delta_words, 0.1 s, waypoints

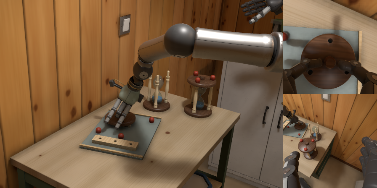R 493 288 1577, -83 55 13, 6 -15 99, 126, tips 0 -75 145, 23 74 147, 0 74 147, -23 74 147. L -57 669 1309, -37 91 19, 29 -8 95, 30, tips 0 25 129, 23 -102 129, 0 -22 130, -23 -103 129. Base. Camera 1558, 2 40 91, 100 -5 0

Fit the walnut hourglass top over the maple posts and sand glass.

R right 0 tipaway 0 L down 6 tipaway 0 close 7t500497500i500499499m500505500r500501501 B499499500
